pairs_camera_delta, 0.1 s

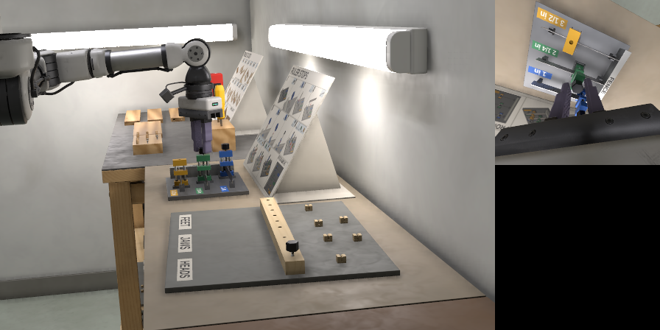R -108 -43 1693, 5 98 21, -68 -12 72, 24. Base. Camera 404, -5 -98 -21

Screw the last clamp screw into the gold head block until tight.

position x=+0 y=-16 z=-4 | base forward=+0 left=+0 turn_left=+0.0
